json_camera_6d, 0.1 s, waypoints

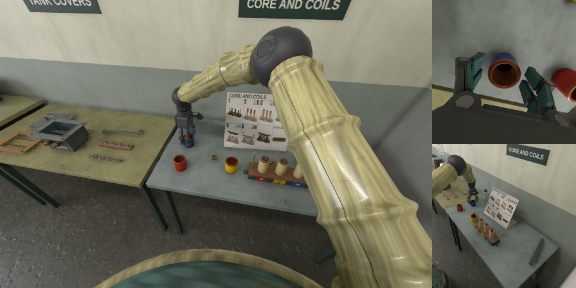R -147 -35 897, 0 74 68, -18 67 -72, 80. Base. Camera 641, 0 -73 -68
{"arm": {"position": [-0.147, -0.035, 0.897], "rotation": [0.983, 0.124, -0.137, -0.184, 0.667, -0.722], "gripper": 0.080}, "base": [0.000, 0.000, 0.000]}

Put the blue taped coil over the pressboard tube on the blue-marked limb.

{"arm": {"position": [-0.148, -0.034, 0.899], "rotation": [0.983, 0.131, -0.127, -0.182, 0.676, -0.714], "gripper": 0.080}, "base": [0.000, 0.000, 0.000]}
